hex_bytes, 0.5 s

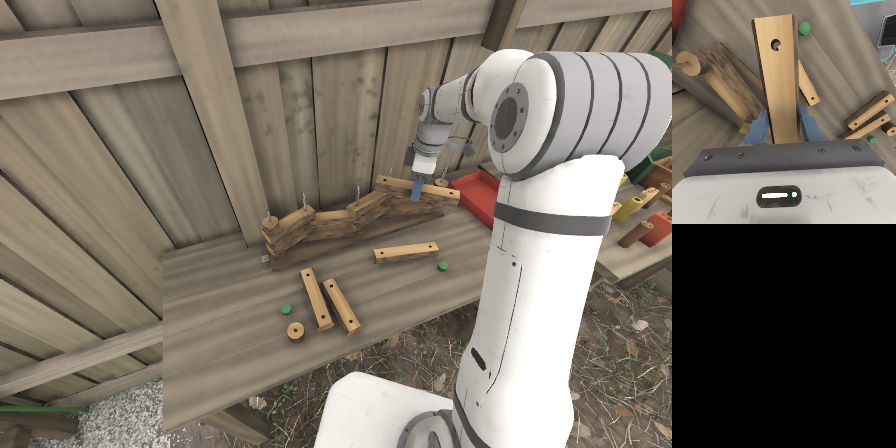R 210 493 565, 0 100 0, -31 -1 -95, 43. Base. Head 16 48. Camera 713, 0 74 67, 100 0 0

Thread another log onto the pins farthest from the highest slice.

8C74167197FC7FF3AAB74800800800800800
